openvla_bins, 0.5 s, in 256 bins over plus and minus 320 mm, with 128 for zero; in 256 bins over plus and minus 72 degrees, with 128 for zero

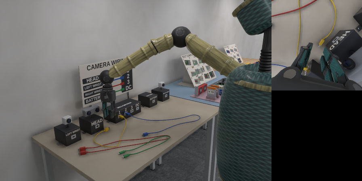R -162 143 1425, 4 96 29, -95 -6 31, 36. Base. Camera 1485, -3 -95 -30

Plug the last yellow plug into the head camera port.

117 132 120 129 162 139 82 128 128 128
